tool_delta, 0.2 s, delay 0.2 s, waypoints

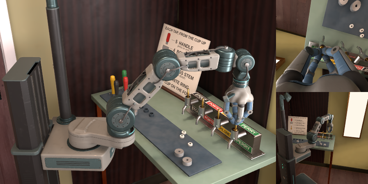R 380 840 1346, 0 100 0, -1 0 100, 3, tips 0 -9 158, 10 0 158, 0 13 158, -11 0 157. Base. Camera 1011, -1 46 89, 100 2 0

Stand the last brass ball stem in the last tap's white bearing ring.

R500500509500500500497t500509495i487502493m501483491r510503494 B500500500
